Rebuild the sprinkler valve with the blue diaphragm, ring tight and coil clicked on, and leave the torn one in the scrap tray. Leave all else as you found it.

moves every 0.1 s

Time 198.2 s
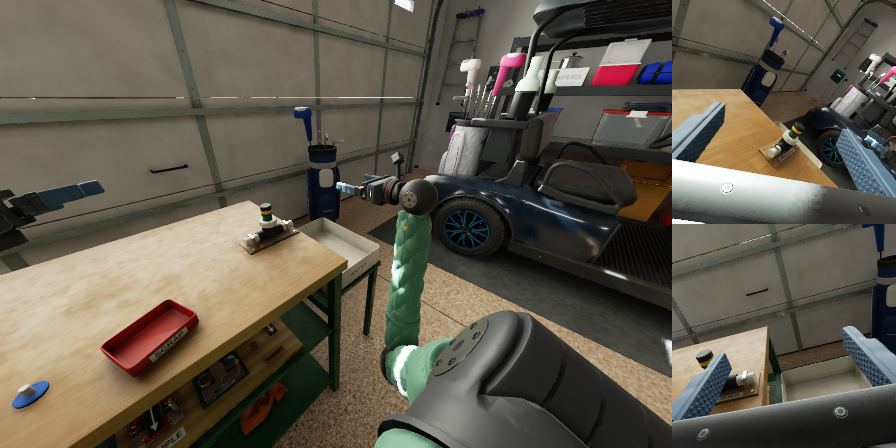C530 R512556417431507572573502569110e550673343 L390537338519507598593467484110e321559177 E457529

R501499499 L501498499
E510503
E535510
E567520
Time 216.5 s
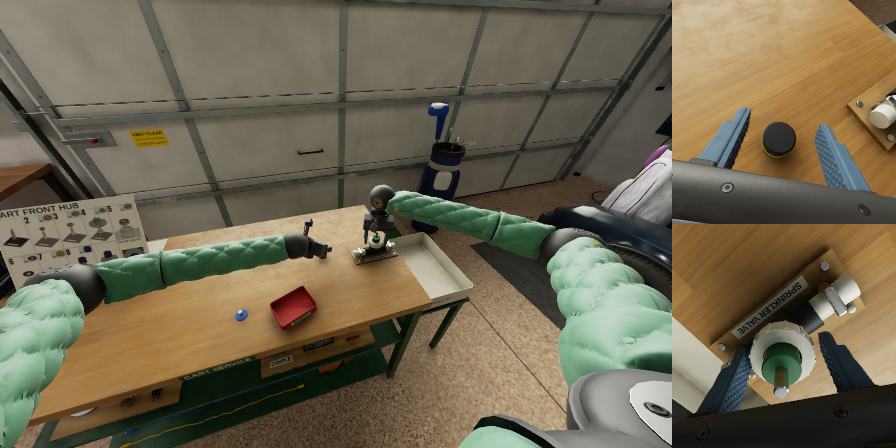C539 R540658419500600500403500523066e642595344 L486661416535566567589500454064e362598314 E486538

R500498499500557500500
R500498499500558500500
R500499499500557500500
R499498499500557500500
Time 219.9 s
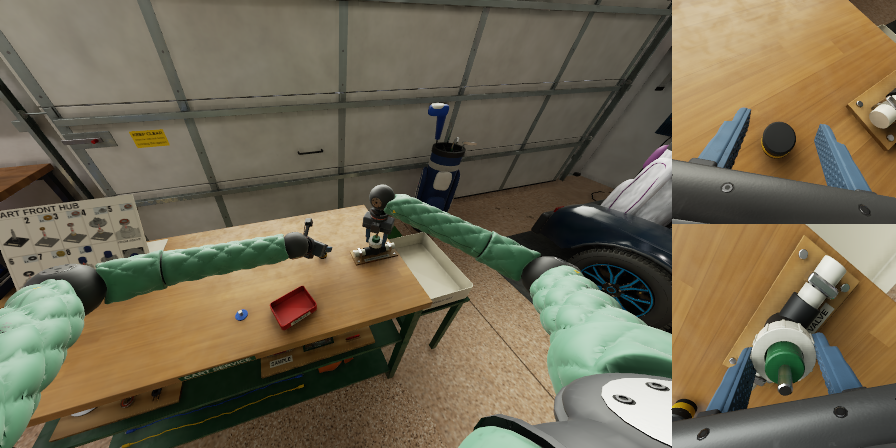C539 R540658419501600500594499467055e638614339 L486661417535566567589500454064e362598314 E486538

R499498499500443500500
R499498499500441501500
R498499499500443501500
R499499499500442500500
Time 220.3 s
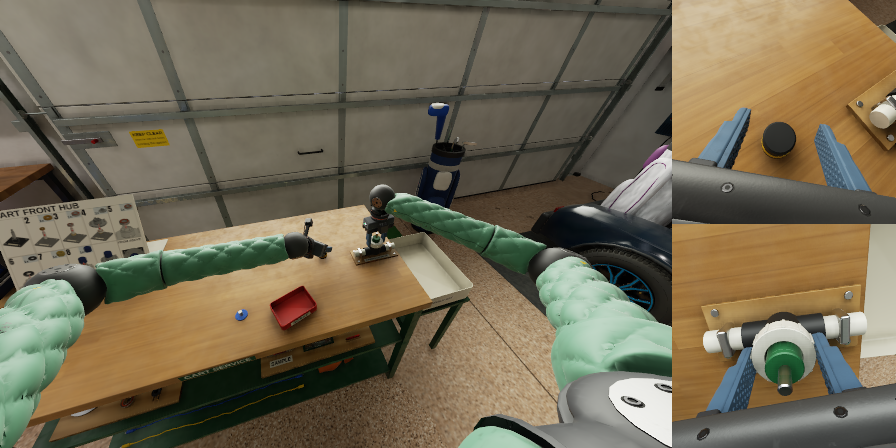C539 R540658419501600500588499548055e640608341 L486661417535566567589500454064e362598314 E486538

R498499499500443500500
R498499499500444500500
R498499499499443500500
R498499499499442500500
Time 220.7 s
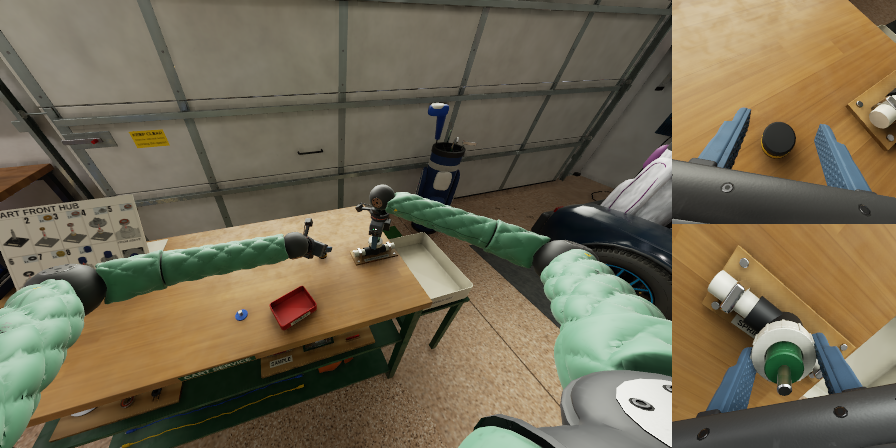C539 R540658419501600500524499597055e641603343 L486661417535566567589500454064e361598314 E486538

R498499499499442500500
R498499499499442500500
R498499499499442500500
R498499499499442500500
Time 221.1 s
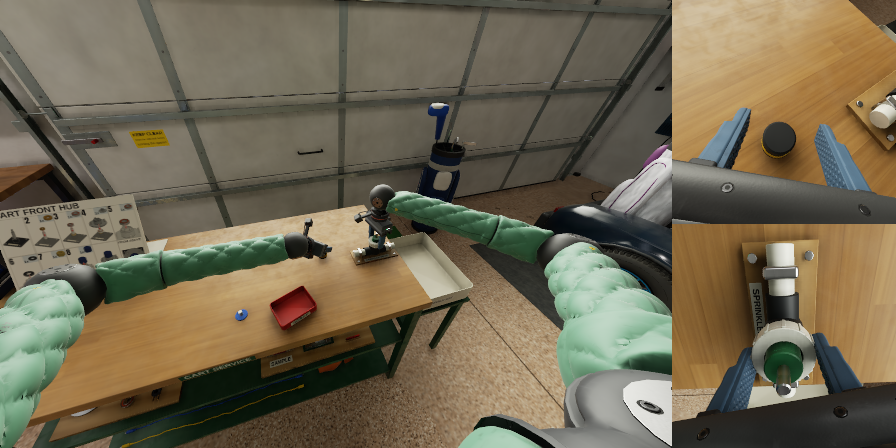C539 R540658419500600501453499588055e642598344 L486661417535566567589500454064e361598314 E486538

R498499499499442500500
R498499499499443500500
R499499498499442499500
R499499498499443499500
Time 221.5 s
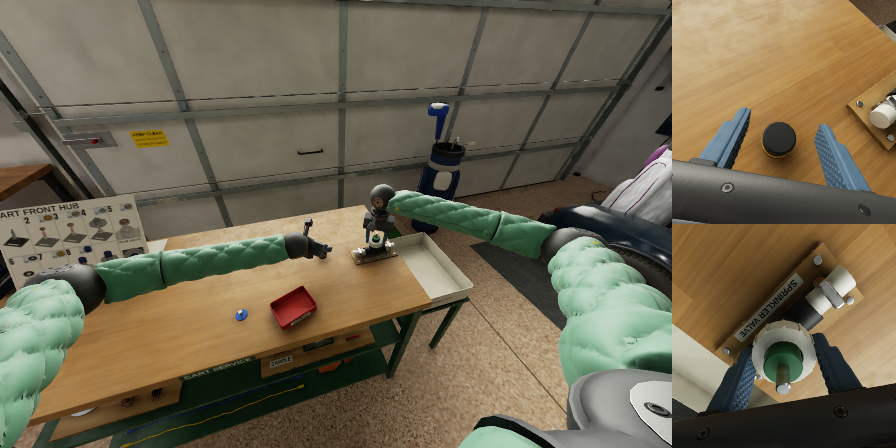C539 R540657419500600501401499514055e643595345 L486661417535566567589500454064e361598314 E486538

R499499498499442499500
R499499499500446499511
R499499499500466499500
R499499499500487499500
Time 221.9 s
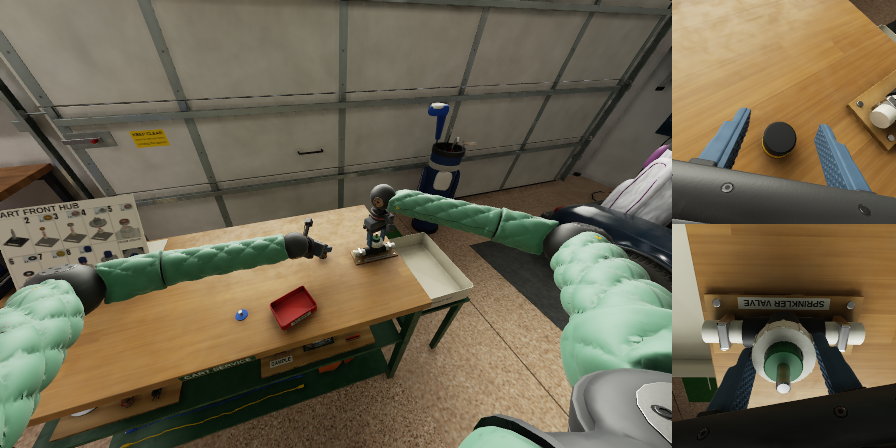C539 R540657419499600500416500446061e643592345 L486661416535566567589500454064e362598314 E486538

hold
R499497499500504499500
R499497498500524500500
R499498498501545500500
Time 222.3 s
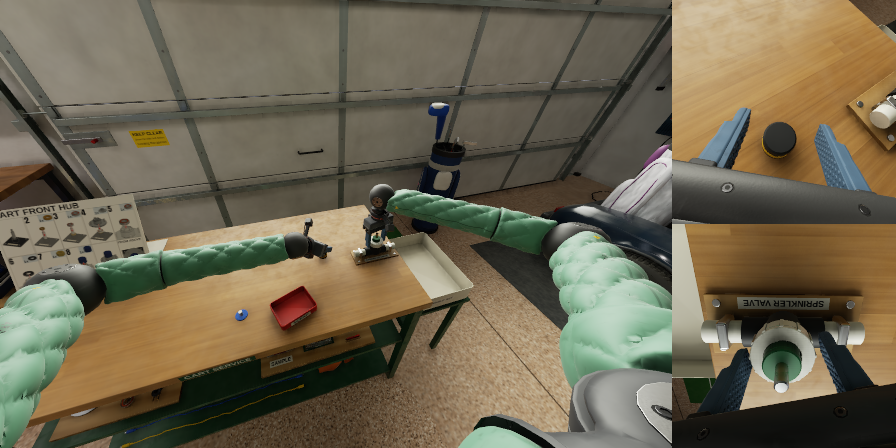C539 R540657419500600500414500449066e643592345 L486661416535566567589500454064e362598314 E486538

R500499498500556500500
R500498499500557500500
R500498499500557500500
R499499499500557500500
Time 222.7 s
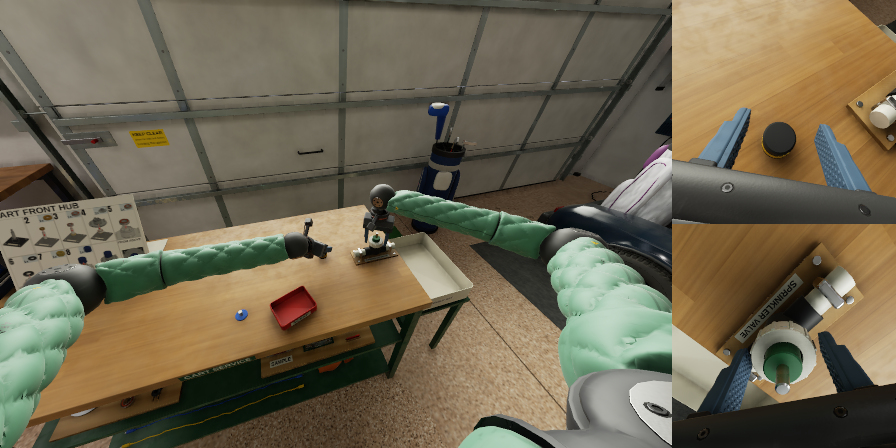C539 R540657418500600500406500535066e642596344 L486661416535566567589500454064e362598314 E486538

R499498499500557500500
R499498499500557499500
R500498499500557499500
R499498499501558500500
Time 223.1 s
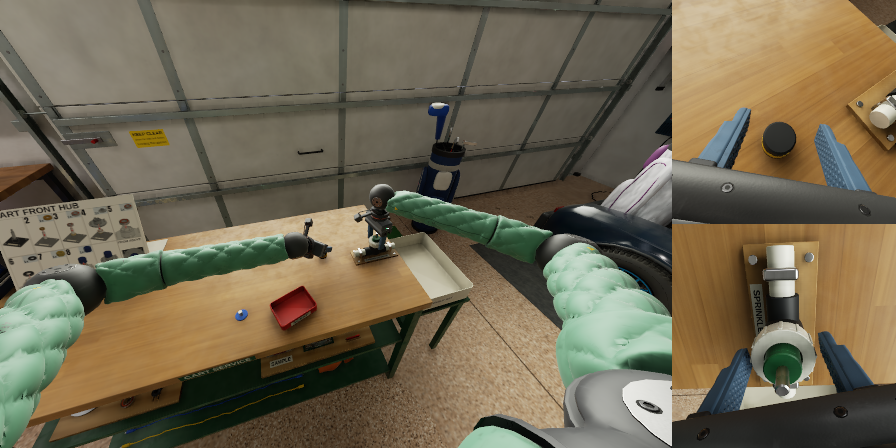C539 R540657419500600500463501593066e641600343 L486661416535566567589500454064e362598314 E486538

R499499498501558500500
R499499498500557500500
R499498499500557500500
R500498499500556500500
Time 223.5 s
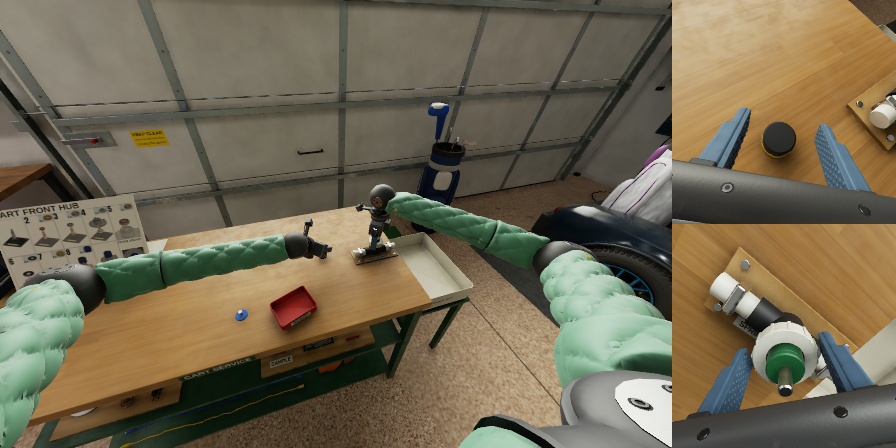C539 R540658418500600500535500594066e641604342 L486661416535566567589500454064e362598314 E486538

R500498499500557499500
R500498499500557499500
R499498499501558500500
R499499499501557500500
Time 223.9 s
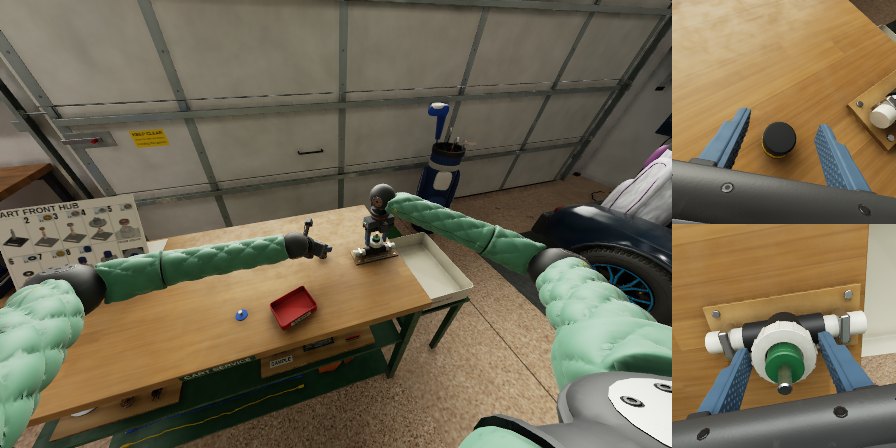C539 R540657419500600500593500537066e639609340 L486661416535566567589500454064e362598314 E486538

R499499499500557500500
R499499499500557500500
R500498499500557499500
R499498498500554499500
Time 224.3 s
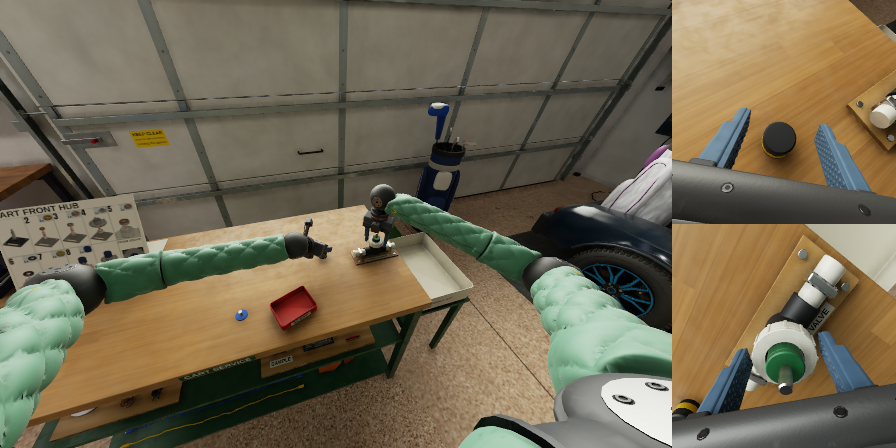C539 R540658419500600500585500447066e637615338 L486661416535566567589500454064e362598314 E486538

R499498499500534500500
R500499499500513500500
R500498499
R499498498500499500478
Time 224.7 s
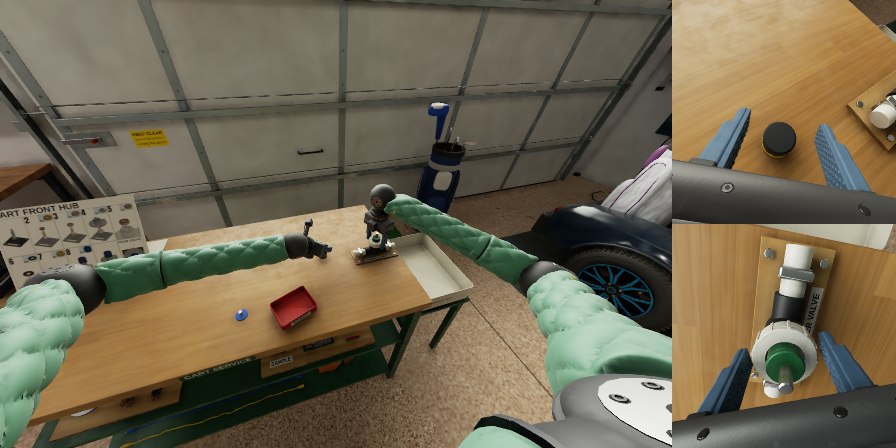C539 R540658419500600500564500423066e636618338 L486661416535566567589500454064e362598314 E486538

hold
hold
hold
R499498499501497500500
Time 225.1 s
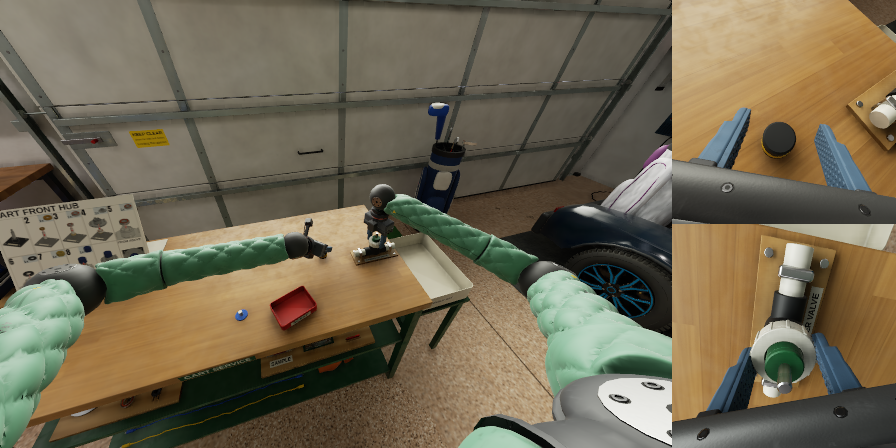C539 R540658418500600500565500424054e636618338 L486661416535566567589500454064e362598314 E486538

R499498499501477500500
R499498499500456500500
R499498499500444500500
R499498499500442500500
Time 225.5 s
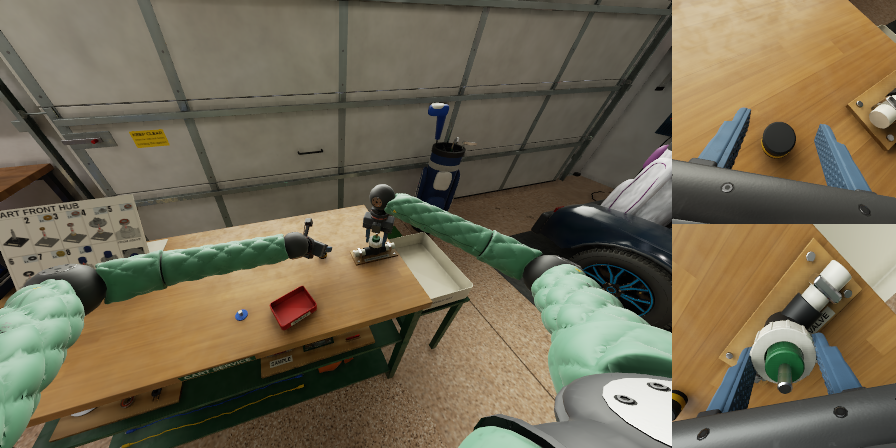C539 R540658419500600500597500478054e638613339 L486661416535566567589500454064e361598314 E486538

R499498500500442500500
R499498500500443500500
R499498500500442500500
R499498499500442500500
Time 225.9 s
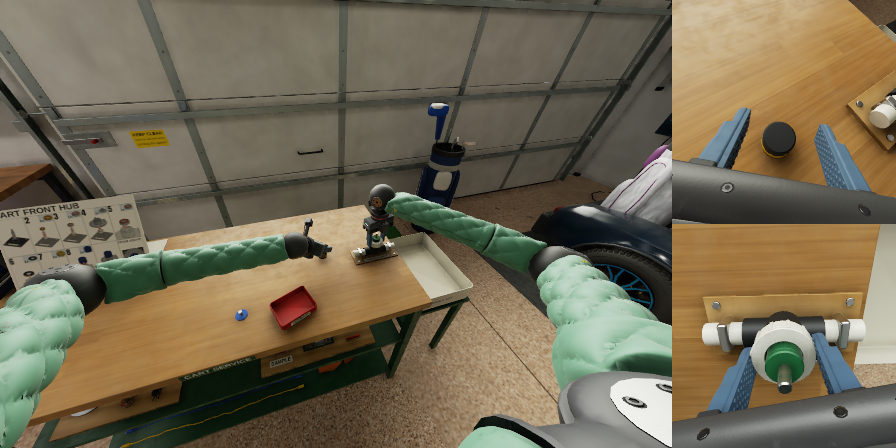C539 R540657419500600500582500557054e640607341 L486661417535566567589500454064e361598314 E486538

R498498499500443500500
R498498499500443500500
R498498499500442500500
R498498499500442500500
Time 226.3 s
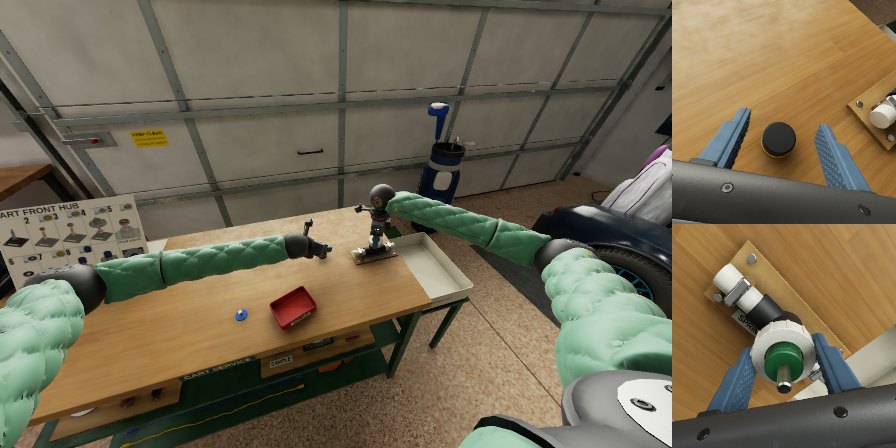C539 R540657419500600501513499599054e641602342 L485661416535566567589500454064e361598314 E486538

R498498499499442500500
R498498499499443500500
R498498499499442500500
R498498499499443500500
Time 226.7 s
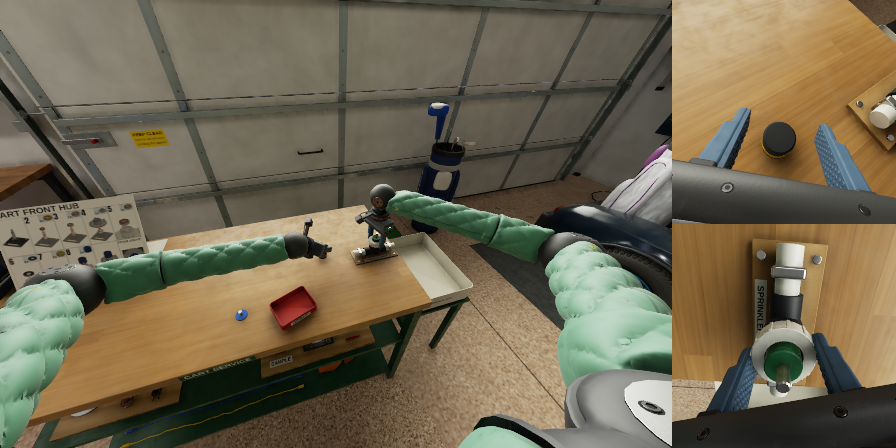C539 R540657419500600500435500576054e642598344 L485661416535566567589500454064e361598314 E486538

R498498499499443500500
R498498498500443499500
R498498498500442499500
R498498498500442500500
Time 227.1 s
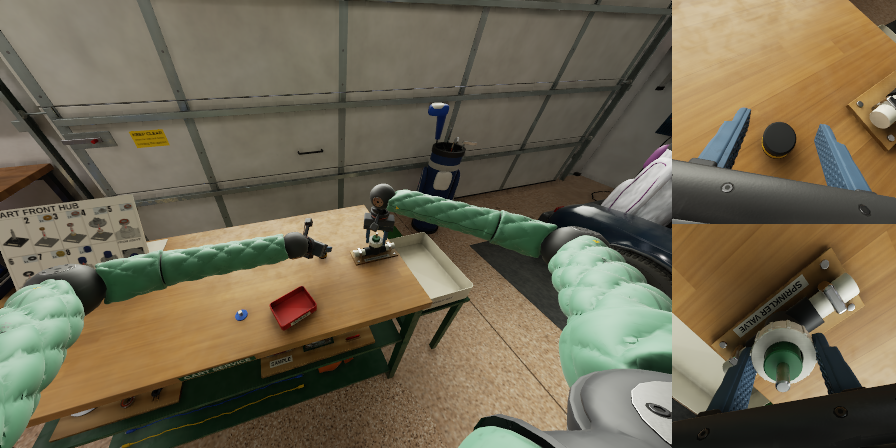C539 R540657419500600500400500504054e643594344 L485661416535566567589500454064e361598314 E486538

R499498498500442499500
R499498498500446499500
R499498498500466499500
R499498498500487499500
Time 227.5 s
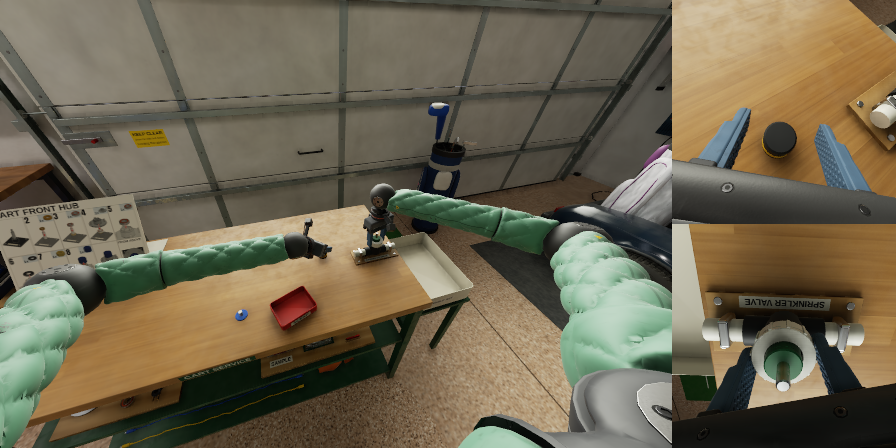C539 R540657418500600500417500445054e643592345 L486661416535566567589500454064e361598314 E486538

hold
hold
R499498499500500500512
hold
hold
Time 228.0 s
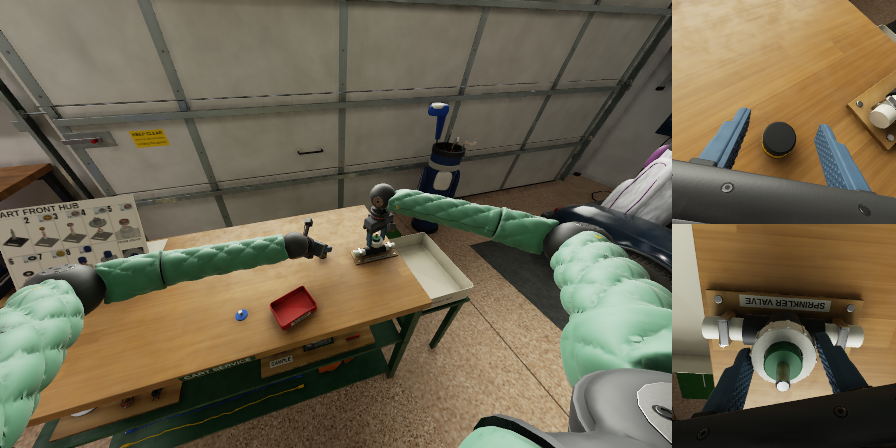C539 R540657419500600500417500444066e643591345 L486661416535566567589500454064e362598314 E486538

hold
R499498499500504500500
R499498498500524500500
R499499498500545499500
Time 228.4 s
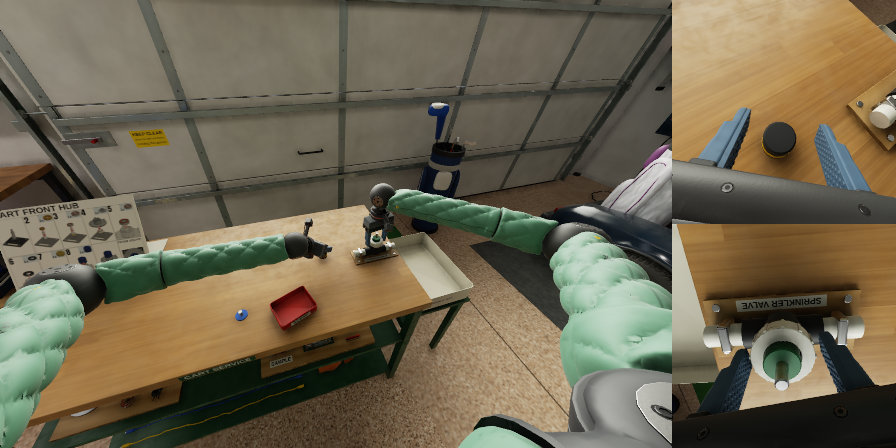C539 R540657418500600500406500465066e643592345 L486661416535566567589500454064e362598314 E486538

R500499499500555499500
R500498499500556500500
R500498499501557500500
R499498499501558500500
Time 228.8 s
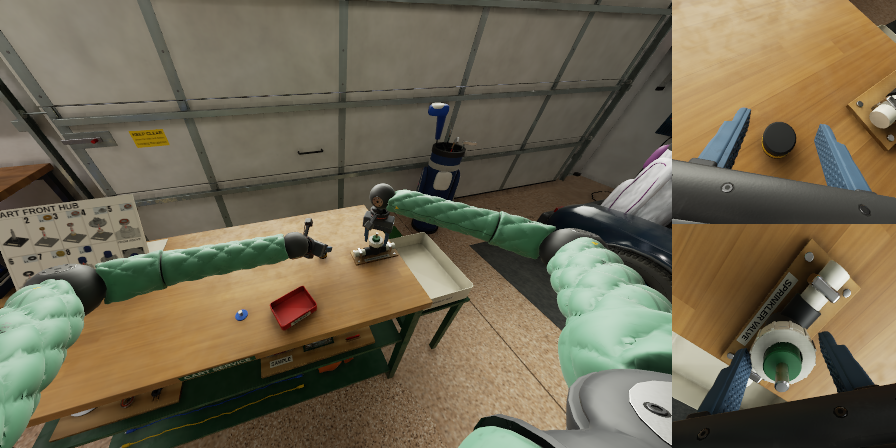C539 R540657418500600500410500545066e642596344 L486661416535566567589500454064e362598314 E486538

R499498499500558500500
R500498499500558500500
R500499498500556500500
R499498499501558500500
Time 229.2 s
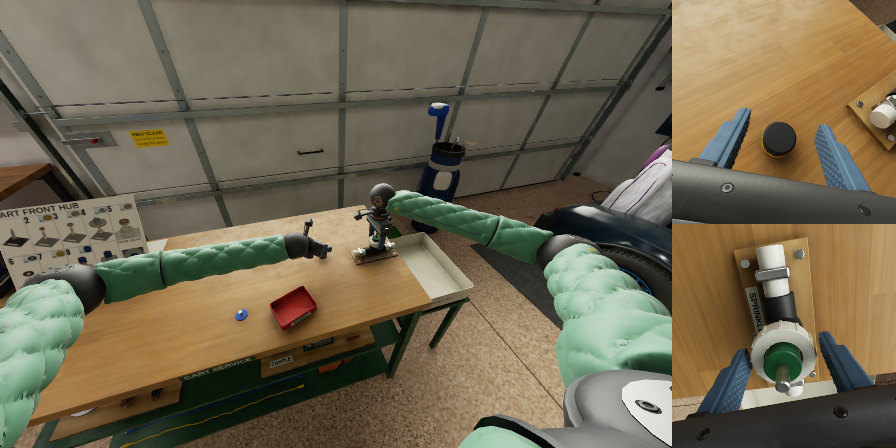C539 R540657419500600500473500596066e642600343 L486661416535566567589500454064e362598314 E486538

R499499499500557500500
R499498498500557500500
R499498499500557500500
R499498499500558499500
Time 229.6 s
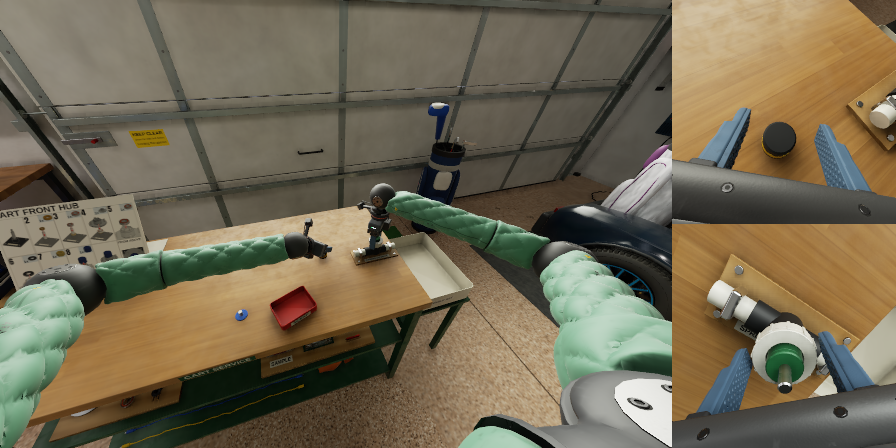C539 R540657419500600500553500585066e641604342 L486661416535566567589500454064e362598314 E486538

R500498499500557499500
R500499498501558500500
R499499499501558500500
R499498499500558500500
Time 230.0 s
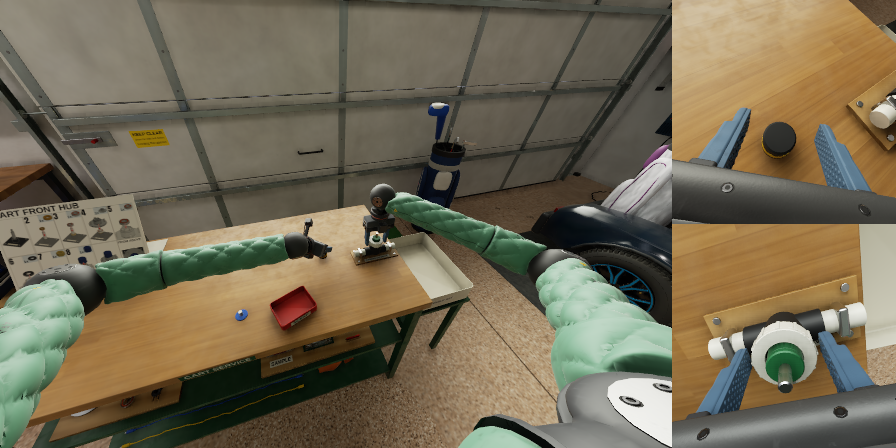C539 R540657419500600500599500517066e639609340 L486661416535566567589500454064e362598314 E486538

R499498499500557500500
R500499498500557499500
R500498499500557499500
R499498499500557500500
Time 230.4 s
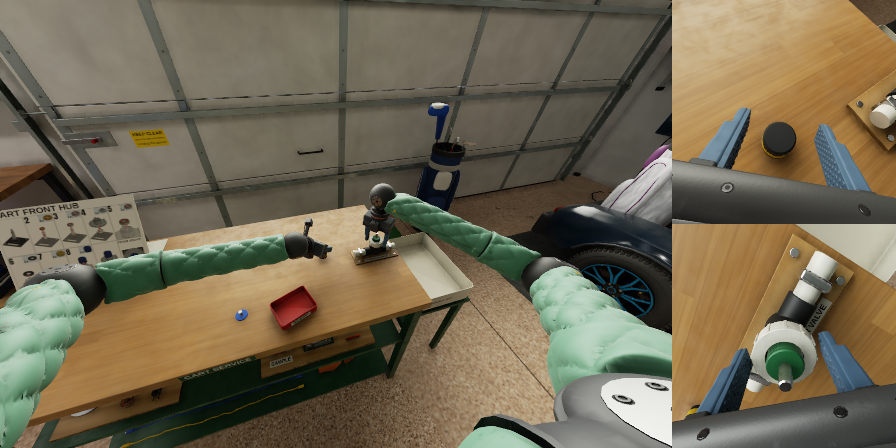C539 R540657419500600500585500447066e637615339 L486661416535566567589500454064e362598314 E486538

R499498499501558500500
R499499498500554500500
R499498499500534500500
R499499499500512499500
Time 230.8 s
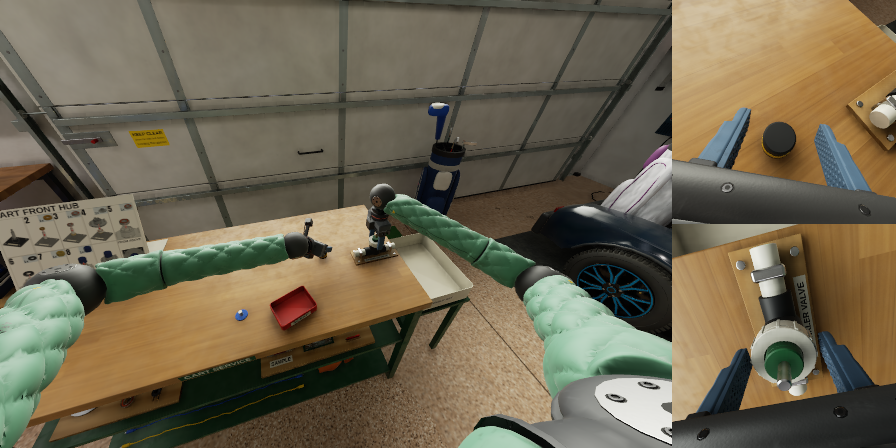C539 R540657419500600500529500404066e635621337 L486661416535566567589500454064e362598314 E486538

hold
R500498499500500500478
hold
hold
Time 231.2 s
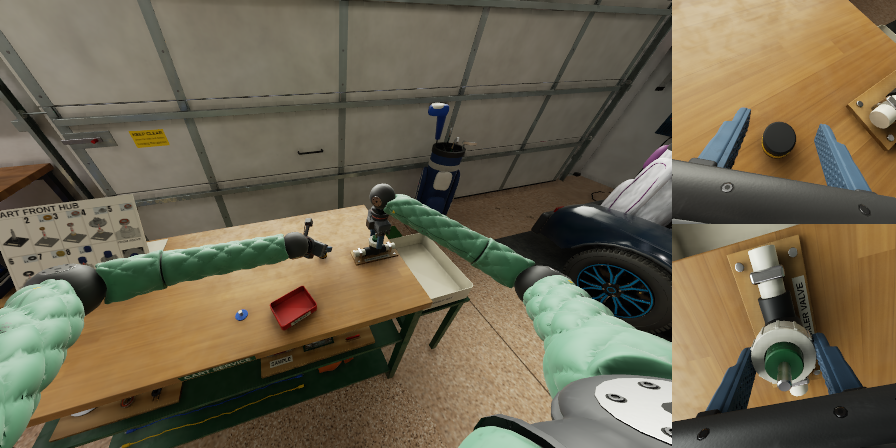C539 R540657418500600500528500404055e635621337 L486661416535566567589500454064e362598314 E486538

R499498499
R499498499501496500500
R499498499500477500500
R499498499500456500500
R499498499500444500500
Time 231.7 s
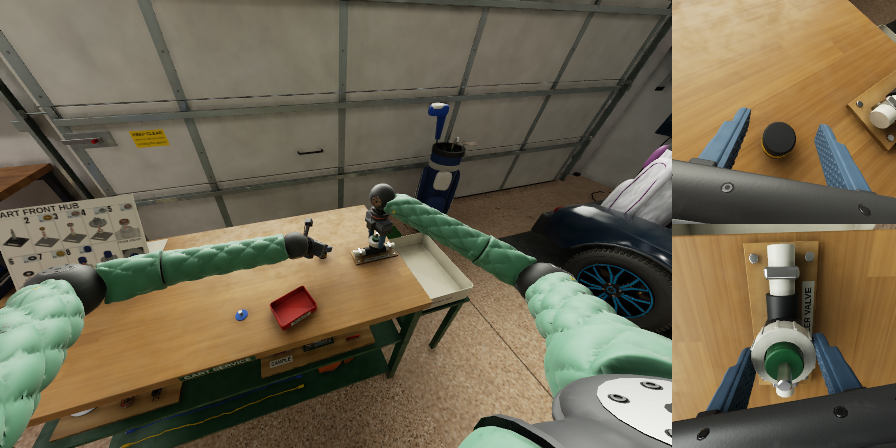C539 R540657419500600500548500412055e636618338 L486661416535566567589500454064e362598314 E486538

R499498499500442500500
R499498499500443500500
R499498499500443500500
R499498499500443500500
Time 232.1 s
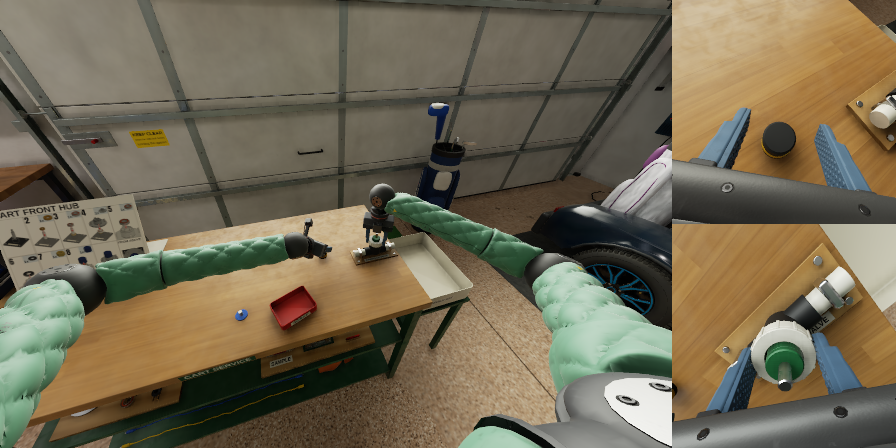C539 R540657419501600500597500477055e638611340 L486661417535566567589500454064e362598314 E486538

R499498499500442500500
R499498499500443500500
R499498499500442500500
R498498499499443500500
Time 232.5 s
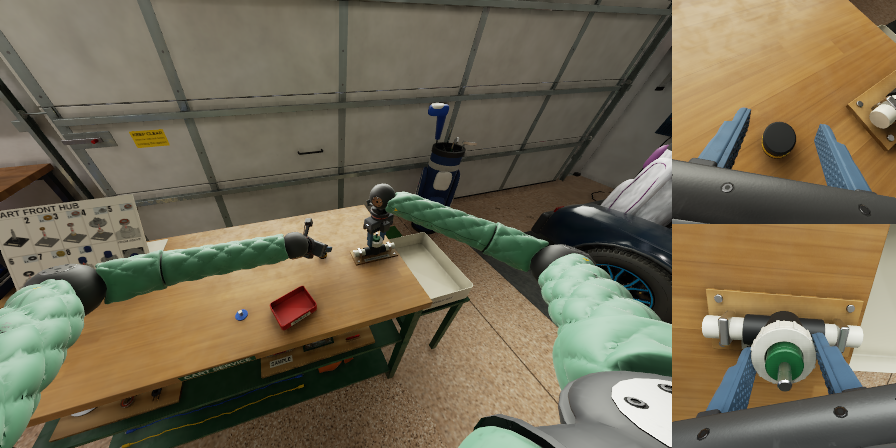C539 R540657419500600501576499565055e640605341 L486661417535566567589500454064e362598314 E486538

R498498499499443500500
R498498499500443500500
R498498499500442500500
R498498499499443500500
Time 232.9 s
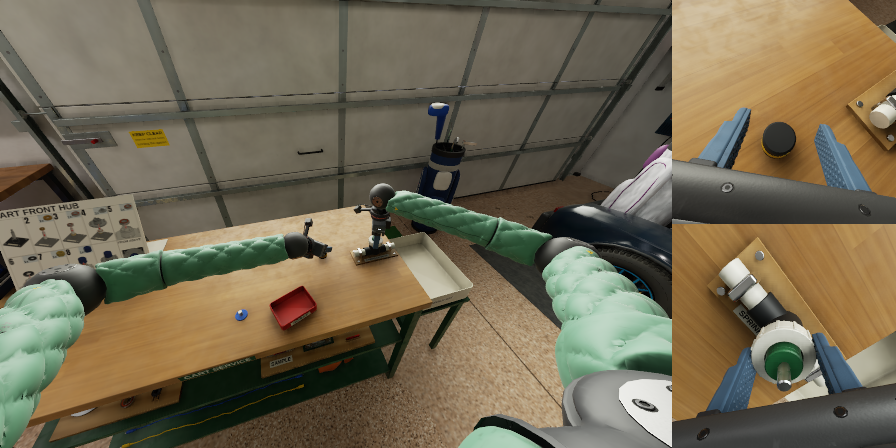C539 R540657419500600501514499599055e641601343 L486661416535566567589500454064e361598314 E486538

R498498499499442500500
R498498499499442500500
R498498499499442500500
R498498499499443500500
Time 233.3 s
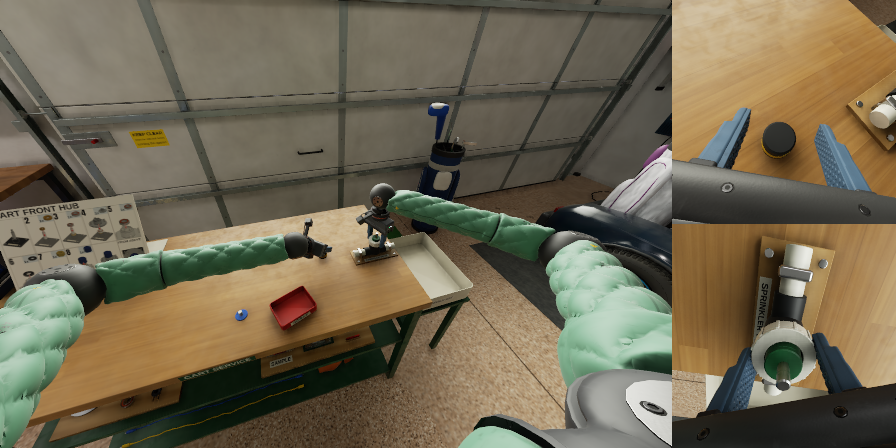C539 R540657419500600501428500569055e642597344 L485661416535566567589500454064e361598314 E486538

R499498499499442500500
R499498499500443500500
R499498499500443499500
R499498498500443499500
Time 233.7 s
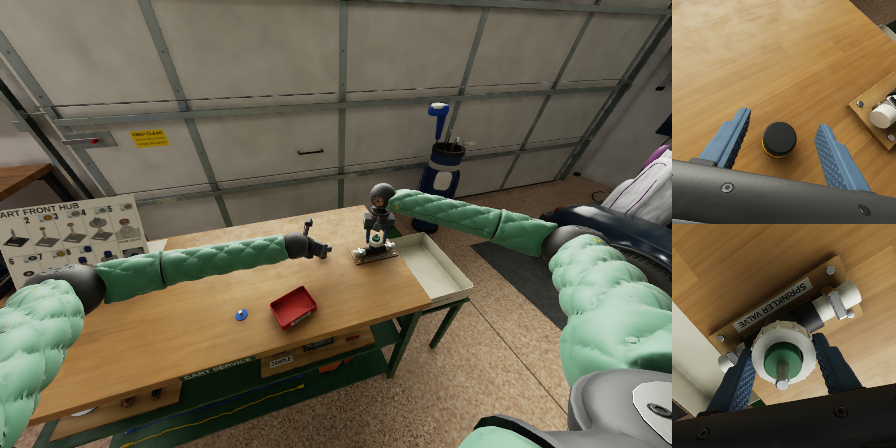C539 R540656419500600500400500492055e643593345 L486661416535566567589500454064e361598314 E486538

R499498498500447500500
R499496499500467500500
R499495499500487500500
R499495499
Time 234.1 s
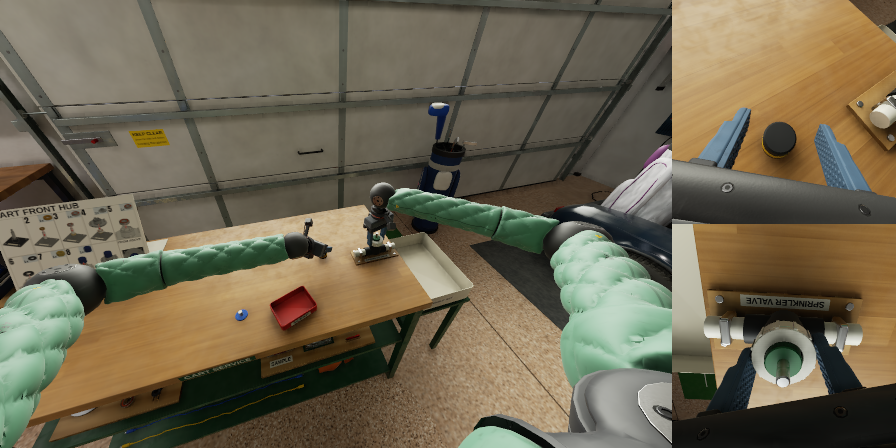C539 R540656418500600500417500444055e643591345 L486661416535566567589500454064e362598314 E486538

hold
hold
hold
R499495498
R499492498
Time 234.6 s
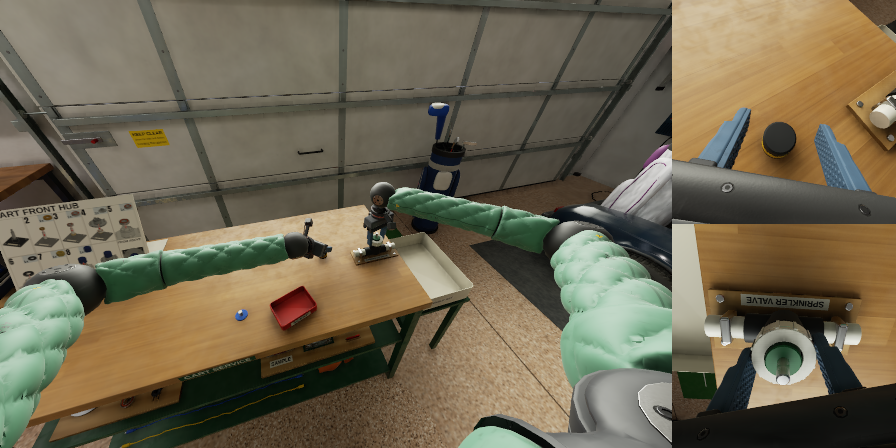C539 R540655418500600500417500444055e643591345 L486661416535566567589500454064e362598314 E486538

R499487499
R500482499
R500473499
R501467497 L502498499500500500496
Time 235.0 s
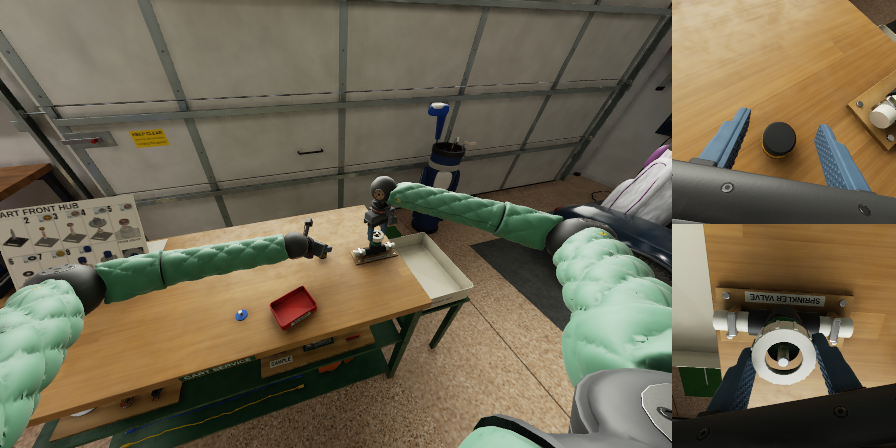C539 R540648418500600500417500444055e644588346 L486661416535566567589500454064e362598314 E486538

R507469488501500500500 L514493499500501500500
R513477479502500501500 L528487500500503500500
R516487477507500505500 L541482500500505500500
R514493480511500509500 L547481500500506500500
